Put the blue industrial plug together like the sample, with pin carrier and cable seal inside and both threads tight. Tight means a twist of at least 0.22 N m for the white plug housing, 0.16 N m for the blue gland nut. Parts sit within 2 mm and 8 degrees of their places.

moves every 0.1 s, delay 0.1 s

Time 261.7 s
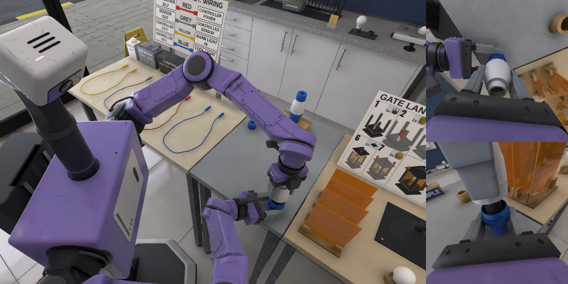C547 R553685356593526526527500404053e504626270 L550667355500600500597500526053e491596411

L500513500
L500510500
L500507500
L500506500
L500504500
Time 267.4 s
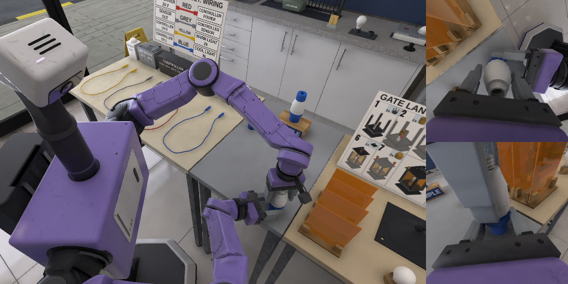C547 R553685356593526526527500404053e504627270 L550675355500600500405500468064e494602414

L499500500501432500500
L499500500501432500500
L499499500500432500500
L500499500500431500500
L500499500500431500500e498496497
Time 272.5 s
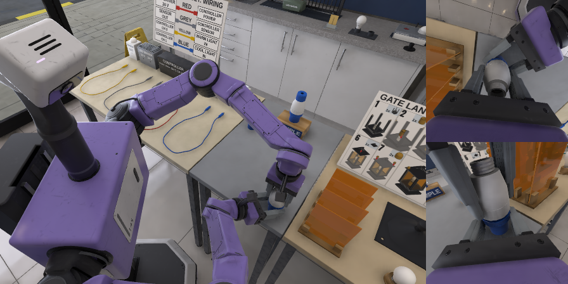C547 R553685356593526526527500404053e504627270 L550675355500600500424500565053e494604415

L500500500500566500500
L500500500500556500500
L500500500500543500500e499498499
L500500500500526500500
hold
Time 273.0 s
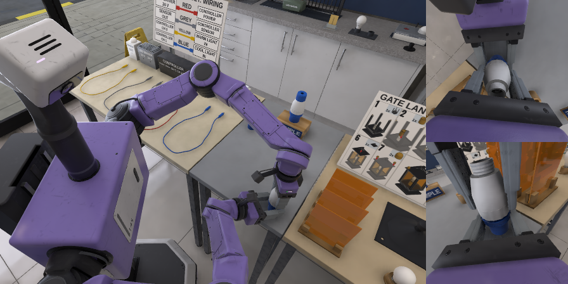C547 R553685356593526526527500404053e504627270 L550675355500600500504500600053e494604415

hold
hold
hold
L500500501500499500514
L500500500500496500511
L500500500500486500500
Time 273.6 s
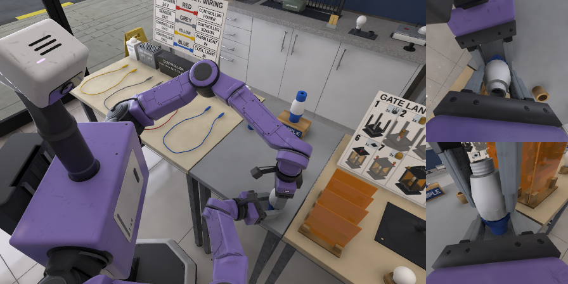C547 R553685356593526526527500404053e504627270 L550675355500600500514500599061e494604415

L500500500500475500500
L500500500500458500500
L500500500500445500500
L500500500500436500500
L500500500500433500500
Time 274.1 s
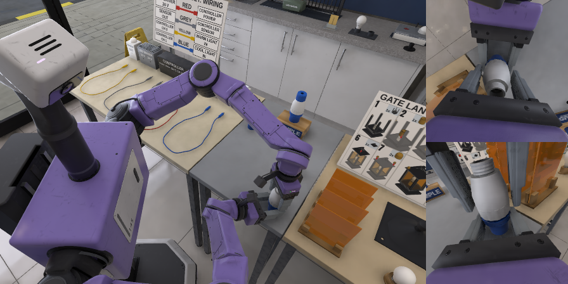C547 R553685356593526526527500404053e504627270 L550675355500600500470500596064e494604415

L500500500500432500500
L499500500500432500500
L499500500500432500500e499496498
L500500500500433500500
L500499499500433500500
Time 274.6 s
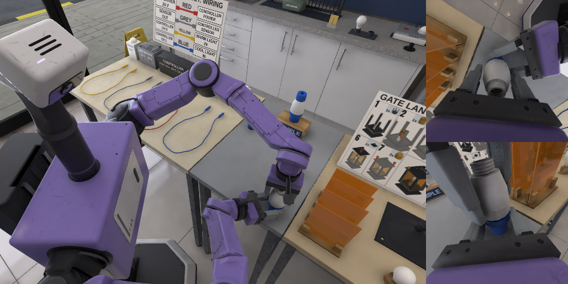C547 R553685356593526526527500404053e504627270 L550675355500600500401500515064e494603415

L500500500500433500500
L500500500500432500500
L500500500500432500500
L500499500500432500500
L500499500500432500500
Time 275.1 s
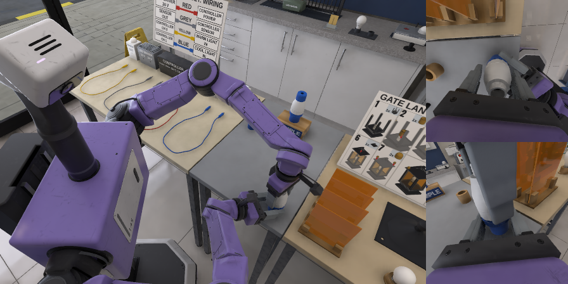C547 R553685356593526526527500404053e504627270 L550675355500600500435500424064e493602414

L500500500500433500500
L500500500501433500500
L500500500501433500500e499496496
L500500500501432500500
L500500500500432500500
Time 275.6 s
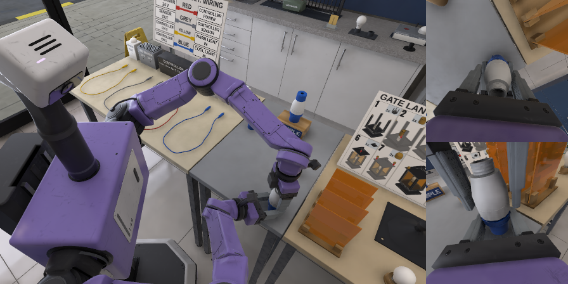C547 R553685356593526526527500404053e504627270 L550675355500600500531500405064e493601413

L499500500500432500500
L500500500500432500500
L500500500500432500500
L500500500500432500500e498494496
L500500500500433500500
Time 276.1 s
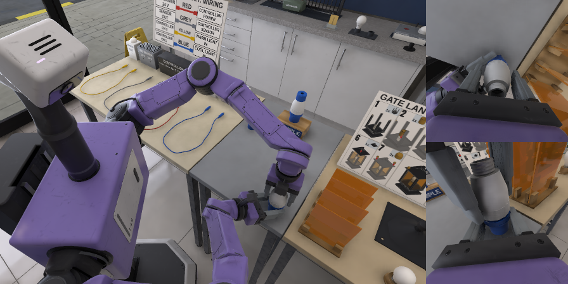C547 R553685356593526526527500404053e504627270 L550675355500600500597500477064e493600413

L500500500500433500500
L499500500500434500500
L500500500500444500500
L500499500500456500500
L500499500500474500500
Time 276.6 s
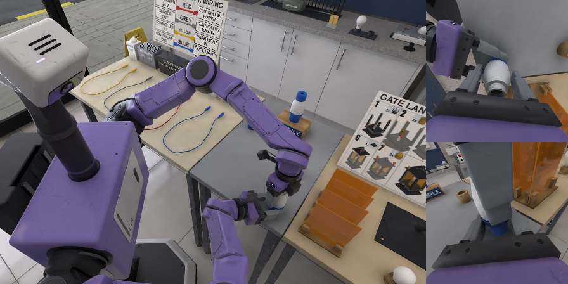C547 R553685356593526526527500404053e504627270 L550675355500600500580500561064e492598412

hold
hold
hold
hold
L500500500500501500483
L500500500500504500500
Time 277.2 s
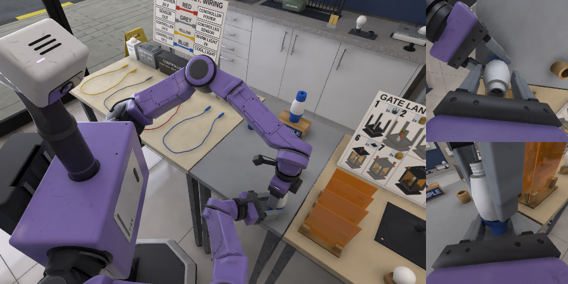C547 R553685356593526526527500404053e504627270 L550675355500600500564500577064e492598411

L500500500500514500500
L500500500500526500500
L500501500500542500500
L500501500500555500490
L500501500500564500500
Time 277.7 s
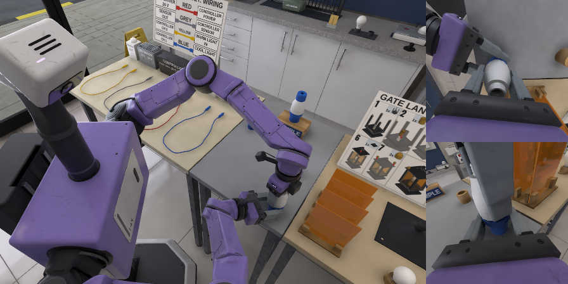C547 R553685356593526526527500404053e504627270 L550675355500600500582500557053e492599412

L500501500500567500500
L500501500500568500500
L500501500500568500500
L499501500500568500500
L499501500500568500500
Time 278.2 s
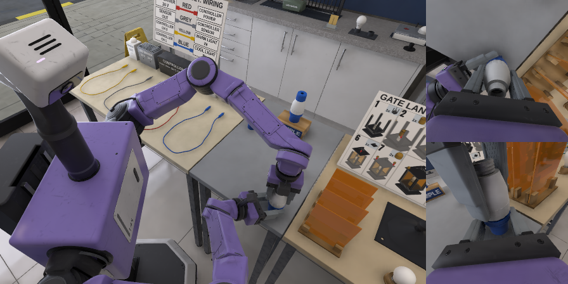C547 R553685356593526526527501404053e504627270 L550675355500600500593500463053e493601413

L499501500500568500500
L499501500500568500500
L499501500500568500500
L499501500500568500500e500500499
L499501500501568500500
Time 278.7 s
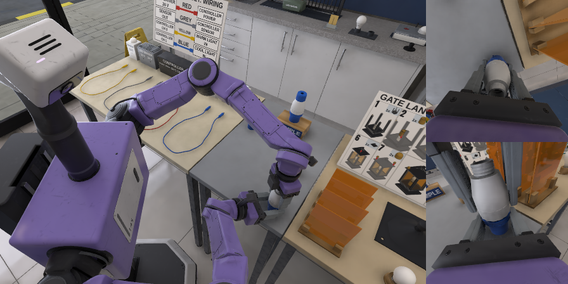C547 R553685356593526526527500404053e504627270 L550675355500600499517499401053e493602414

L500501500501568500500
L500501501501567500500
L500501501500567500500
L500501501500568500500
L500501501500568500500
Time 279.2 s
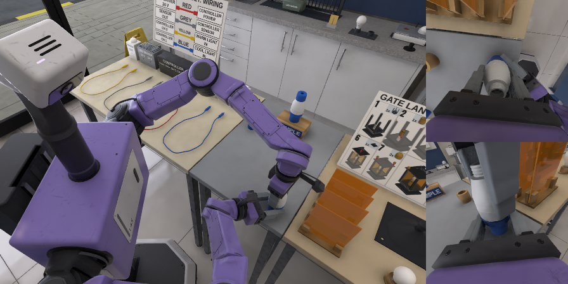C547 R553685356593526526527500404053e504627270 L550676355500600500419500442053e494603414

L500501501500568500500
L500501501500568500500
L500501501500568500500
L500501501500568500500
L501501501500568500500
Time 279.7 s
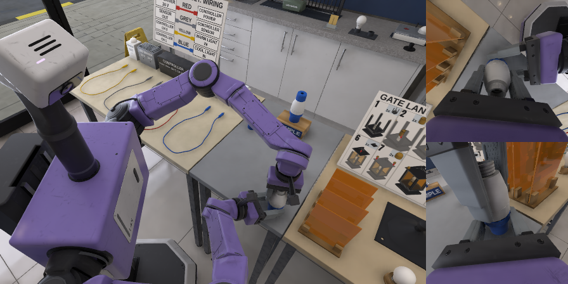C547 R553685356593526526527500404053e504627270 L550676355500600500408500540053e494604415

L501501501500568500500
L501501501500567500500
L501501501500566500500
L501501501500556500500
L501501501500544500500
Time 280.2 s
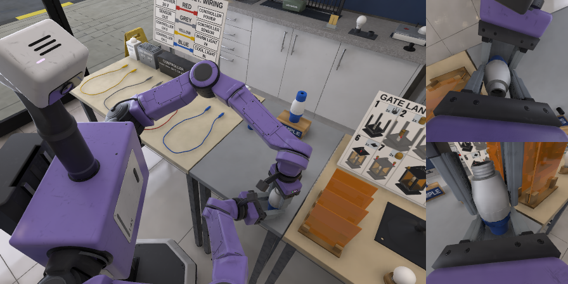C547 R553685356593526526527500404053e504627270 L550676355500600500475500597053e494605415

L501501500500526500500
hold
hold
hold
hold
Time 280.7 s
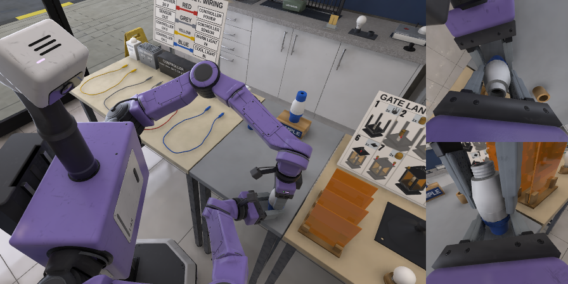C547 R553685356593526526527500404053e504627270 L550676355500600500515500599053e494605415

L500500500500499500514
L500500500500496500511
L500500500500486500500e499497499
L500500500500474500500
L500500500500458500500
L500500500500446500500
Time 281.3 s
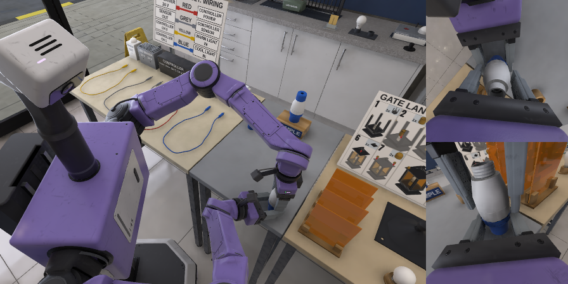C547 R553685356593526526527500404053e504627270 L550676355500600500502500600064e494604415

L500500500500437500500
L500500500500434500500
L500500500500433500500
L500500500500434500500
L500500500500434500500
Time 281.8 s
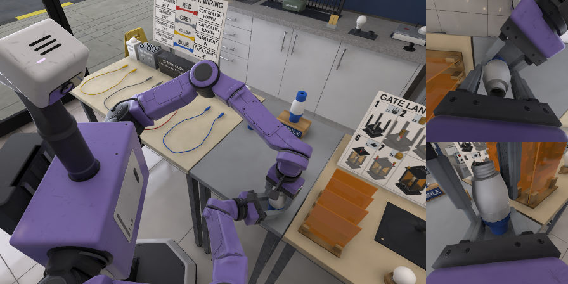C547 R553685356593526526527500404053e504627270 L550676355500600500423500563064e494604415

L500500500500434500500e499496498
L500499500501433500500
L500499500501433500500
L500500500501433500500
L500500500500434499500
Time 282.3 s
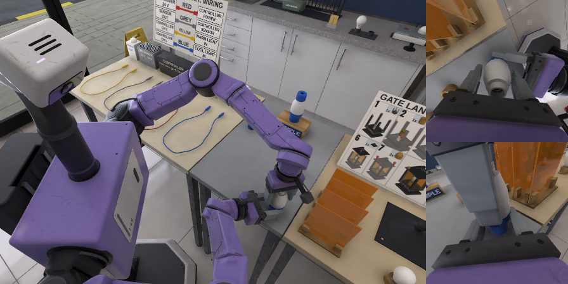C547 R553685356593526526527500404053e504627270 L550676355499600500405500469064e494603414

L500500500500434499500
L500500500500433500500
L500500500500433500500
L500500500500435500500
L499500500500445500500
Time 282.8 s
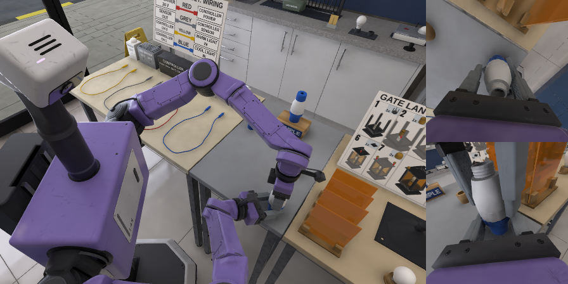C547 R553685356593526526527500404053e504627270 L550676355500600500485500401064e494602414

L499500500500457500500
L500500500500474500500
hold
hold
hold
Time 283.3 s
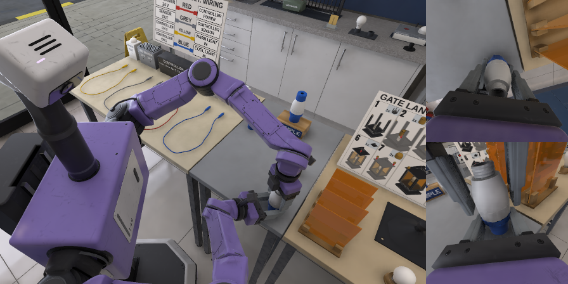C547 R553685356593526526527500404053e504627270 L550676355500600500534500406064e493602414

hold
L500500500500502500483
L500500500500505500500
L500500500500513500500
L500500500500525500500
L500500500500541500500
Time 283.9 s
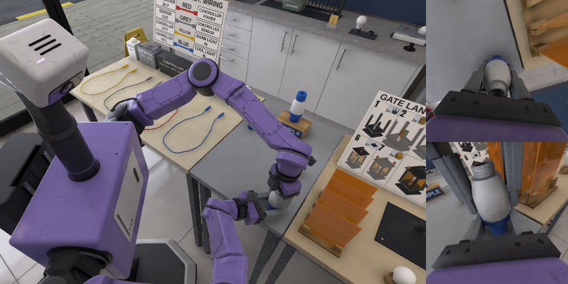C547 R553685356593526526527500404053e504627270 L550676355500600500525500403053e494603414

L500500500500554500500e499498499
L500500500500562500490
L499500500500565500500
L499500501500566500500
L499499501500566500500
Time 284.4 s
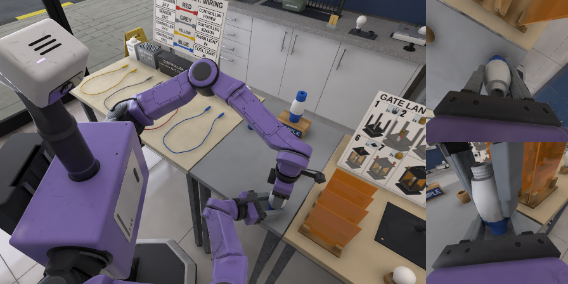C547 R553685356593526526527500404053e504627270 L550676355500600500454500411053e494602414

L500499501500566500500
L500499500500566500500
L500500500500566500500
L500500500500566500500
L500499501500566500500
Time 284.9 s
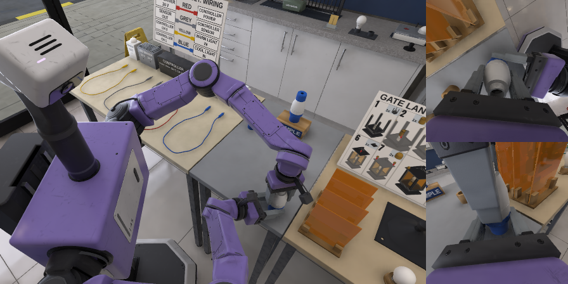C547 R553685356593526526527500404053e504627270 L550676355500600500400500500053e494604415

L499499501500567500500
L499499501500567500500
L499500500500566500500
L499500500500556500500
L500500501500544500500
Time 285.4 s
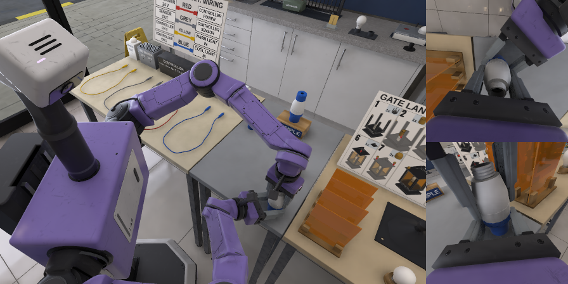C547 R553685355593526525526500403053e504627270 L550676355501600500444500583052e494604415

R500500501500498500490 L500500501500527500500
R500500501500498500490 L499500501501514501490
R500500500500498500490 L499500500501505501490
L499501500501502501490
hold
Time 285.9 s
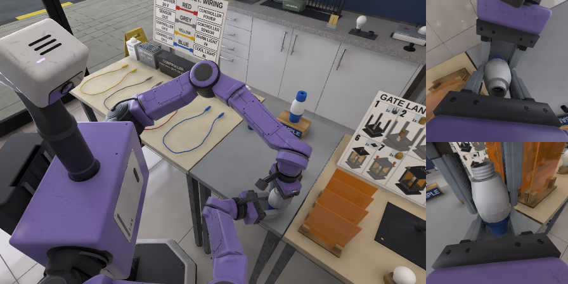C547 R553685356593526525526500403052e504627270 L550676355500600500471500596053e494605415

hold
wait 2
L499500500500502500514
L499500500500502500513
hold
L500500500
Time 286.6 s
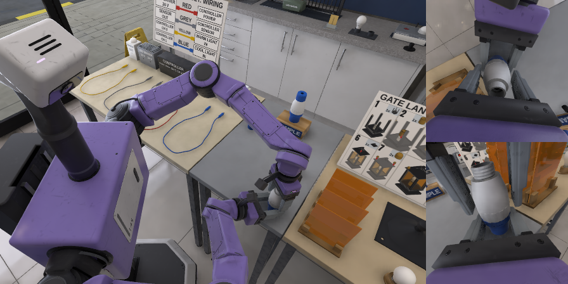C547 R553685356593526526527500404052e504627270 L550676355500600500472500596066e494605415

L500497500
L500490500
L500479500
L500467500
L500459502500497499500
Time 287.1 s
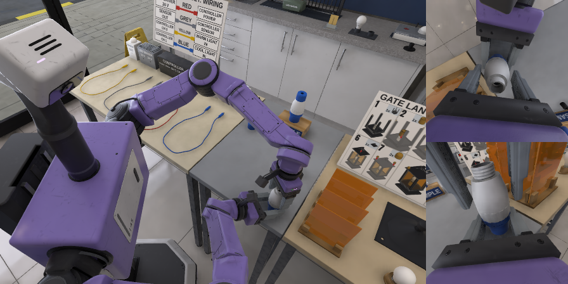C547 R553685356593526526527500404052e504627270 L550672355500600500473500596066e494603415

L501454506501492498500
L503462519500481495500
L507477538500467491500e481483527
L509494554497453487500
L511504562495444484500
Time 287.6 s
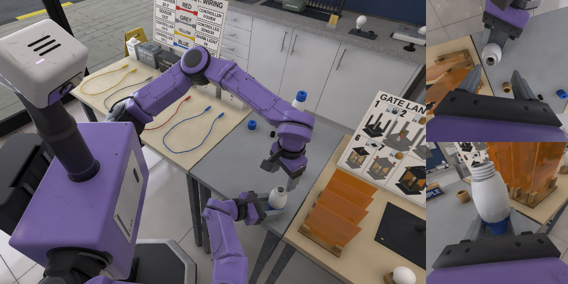C547 R553685355593526526527500404052e504627270 L552657363508600501448503586066e488596419

L511510563491440482500
L511514562489439481500
L510516562485439480500
L510517561482440480500
L510518561478441480500
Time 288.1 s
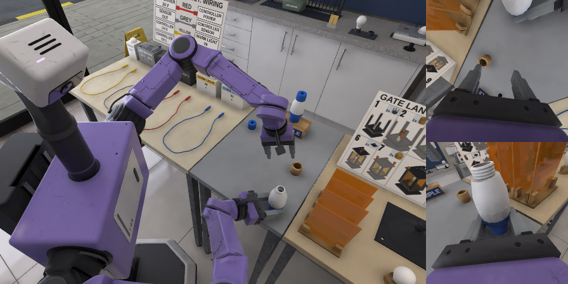C547 R553685356593526526527500404052e504627270 L557662393536593504407536502066e474599445

L510519560475443479500
L510519560472444479500
L510520560469446478500
L510521560466448478500
L510522559464450478500
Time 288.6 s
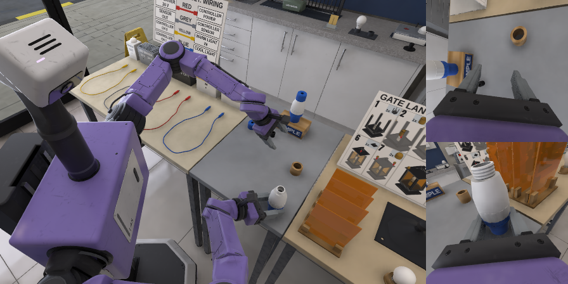C547 R553685356593526526527500404052e504627270 L561671419560580507455541421066e460614462

L509520556464455479500
L508519551466462481500
L506515541474472485500
L504511527484483491500
L502505514492491495500
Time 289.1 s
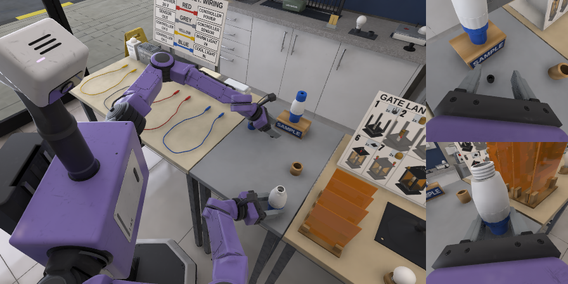C547 R553685356593526526527500404052e504627270 L564678439574567509508505400066e450625468

L501502505
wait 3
L500500500
hold
hold
L500503500500500500478
L500507500
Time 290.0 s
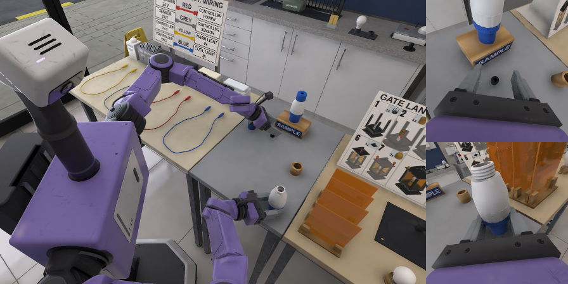C547 R553685356593526526527500404052e504627270 L565679441575565510513500401066e448627469

L500513500
L500516500
L500515500
L499510500
hold
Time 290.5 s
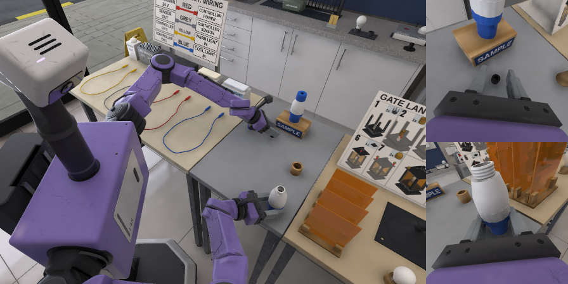C547 R553685356593526526527500404052e504627270 L565684441575565510513500401044e449627469

hold
L500501500
hold
hold
L500500500500500500471
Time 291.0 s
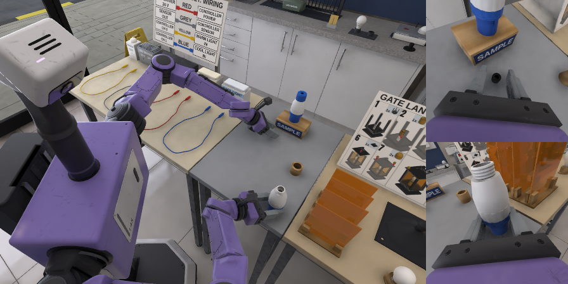C547 R553685356593526526527500404052e504627270 L565686441575565510513500401044e449628469

hold
hold
hold
L500498500
L500491500500500500495
L500481498500501500500
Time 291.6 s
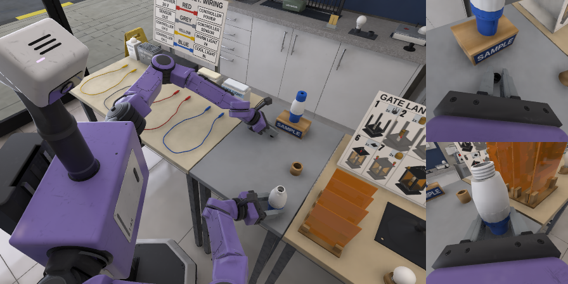C547 R553685356593526526527500404052e504627270 L565686441575565510513500401019e449628469

L499466494500504500500
L499454487500507500500
L497447476500511500500
L496447466500514500500
L494454455500517500500
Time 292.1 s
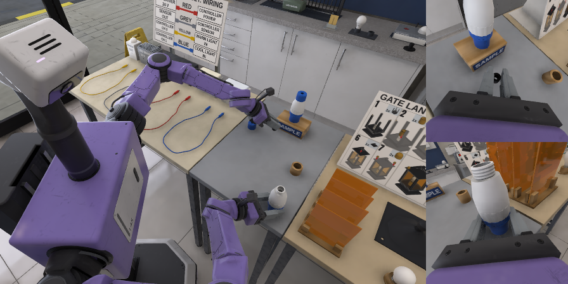C547 R553685356593526526527500404052e504627270 L564671438576565505506500400019e446626469

L494461447500518500500
L492470441500518500500
L492475438500518500500
L491481435500517500500e517489493
L491486434500518500500e521487490
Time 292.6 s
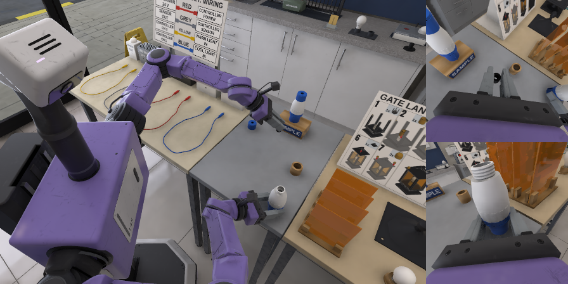C547 R553685356593526526527500404052e504627270 L561654415575565486481501402019e449620468

L490491433499518500500
L490494433499518500500
L489497433499517500500
L489499433500517500500
L489501433500518500500
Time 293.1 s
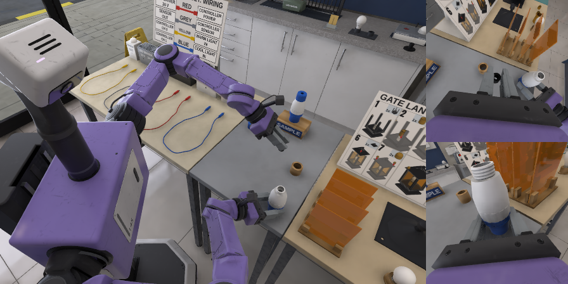C547 R553685356593526526527500404052e504627270 L557650383567565465454500411019e462613461

L489503435500518500500
L490504440499516500500
L491505448499513500500
L494503463499508500500
L496503478500505500500
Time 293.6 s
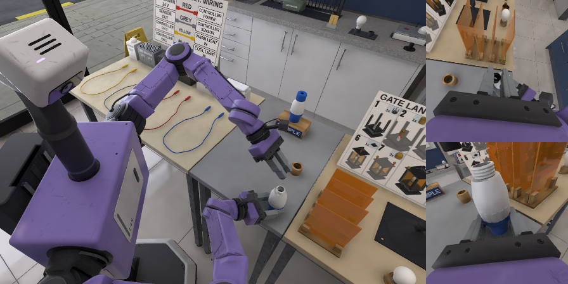C547 R553685356593526526527500404052e504627270 L553652357557565450434500425019e473609452

L499501491
hold
L500500500
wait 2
L500501500
L500503500
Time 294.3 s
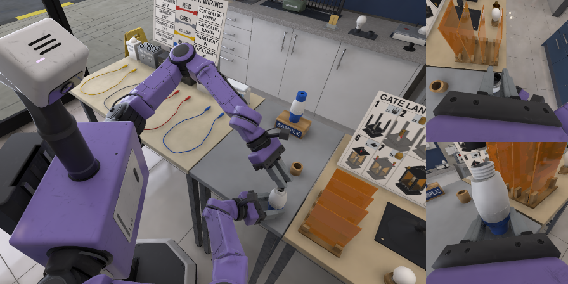C547 R553685356593526526527500404052e504627270 L552652353556565449432500427019e474608451

L500506499
L499507499
L499508500
L500507500
L500506500
